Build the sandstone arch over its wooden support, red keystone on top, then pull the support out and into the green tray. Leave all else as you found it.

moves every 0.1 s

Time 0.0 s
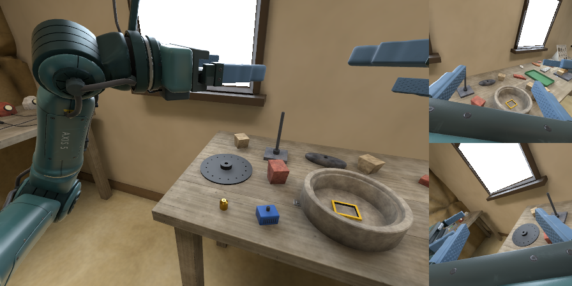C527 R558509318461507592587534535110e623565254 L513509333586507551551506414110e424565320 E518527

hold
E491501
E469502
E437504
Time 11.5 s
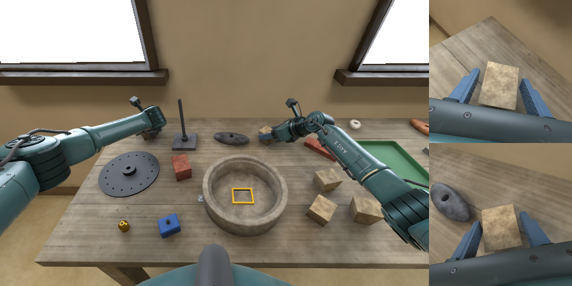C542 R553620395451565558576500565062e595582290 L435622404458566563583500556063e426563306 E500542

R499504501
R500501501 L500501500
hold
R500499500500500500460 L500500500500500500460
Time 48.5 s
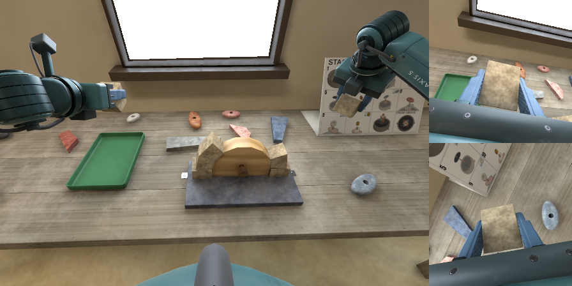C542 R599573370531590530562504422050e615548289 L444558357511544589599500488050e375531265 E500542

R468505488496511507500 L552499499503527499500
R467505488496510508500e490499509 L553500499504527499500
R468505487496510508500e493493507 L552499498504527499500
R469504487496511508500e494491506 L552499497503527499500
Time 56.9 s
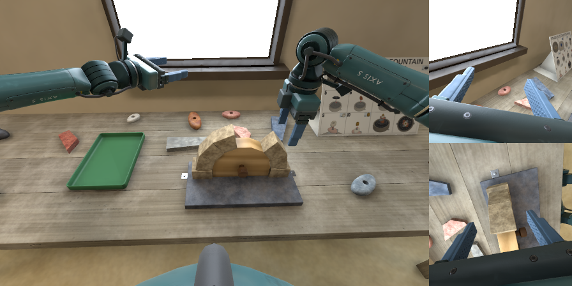C542 R552584351498600500504500400084e605544298 L471555396561518578576516437084e395533292 E500542

L418493518489476504500e479520481
L416499507486479504500e480518481
L420500497485482504500e482512481
Re500500500 L424502487484486503500e483511480
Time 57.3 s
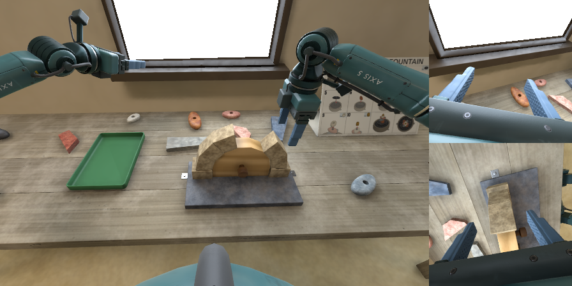C542 R552583351498600500504500400084e605544298 L437553400532536587591512461084e387540284 E500542

L431502478483490502500e485509479
L439502472483493502500e486507479
L448501469485496501500e488504482
L456501467487498500500e489505483
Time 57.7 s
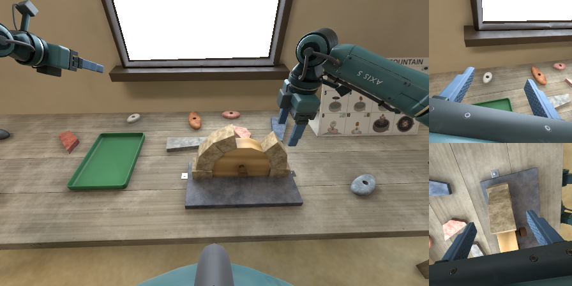C542 R552584351498600500504500400084e605544298 L410554389522557580595507469084e381544276 E500542

L463499467488500500500e491504485
L470498469489502500500e493502487
L478497474492502500500e494500488
L484498479494502500500e495499490
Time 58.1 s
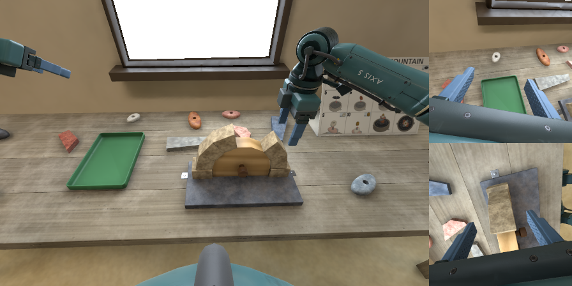C542 R552583351498600500504500400084e605544298 L396552376523568570595502467084e377544269 E500542

L489498484496502500500e497501494
L494498491497502500500
L498500497
hold
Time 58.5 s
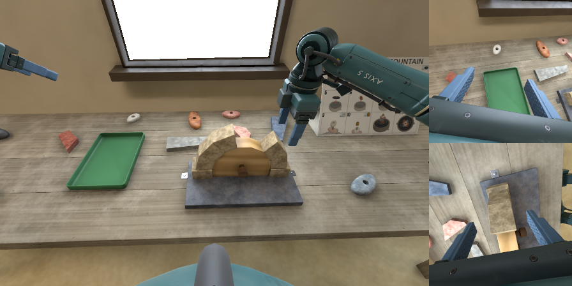C542 R552584351498600500504500400084e605544298 L393552372525571566594500465084e376545268 E500542

L500500500
hold
R500499500 L500500500
R500496500501495498500
R500491499503490496500
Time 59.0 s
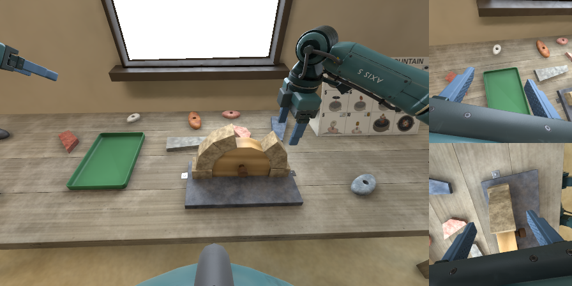C542 R552582351500600501508501400084e605543298 L393552372524571566594500465084e376545268 E500542

R499486498504484493500
R499482497505479491500e498481501
R499480497505476490500e499476500
R499479498505475490500e499476499
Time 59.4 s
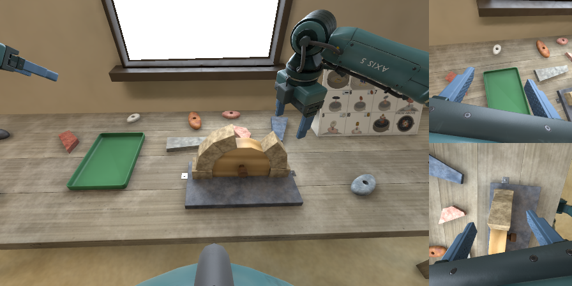C542 R552575350511599511539505408084e604536298 L393552372524571566594500465084e376545268 E500542

R499478498505474489500e499476498
R499478498506475490500e499480498
R499478498506475490500e502484496
R498480498506475490500
